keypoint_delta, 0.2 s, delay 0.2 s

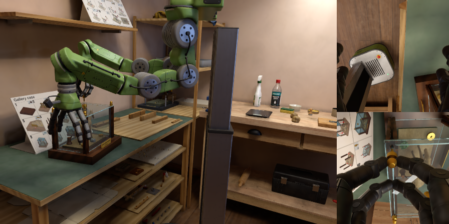R -456 265 1465, -6 98 -20, 96 0 -27, 8, tips 18 -13 146, 18 11 146, -18 4 146, -18 -6 146. L -339 311 925, 0 100 0, -87 0 49, 126, tips 18 74 147, 18 -74 147, -18 -74 147, -18 74 147. Base. Camera 1356, 1 23 97, 100 -4 0

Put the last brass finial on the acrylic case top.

R501510502507499497492499502t500512495i500483491m500484491r500516492 L500500500500500500500500500 B500500500
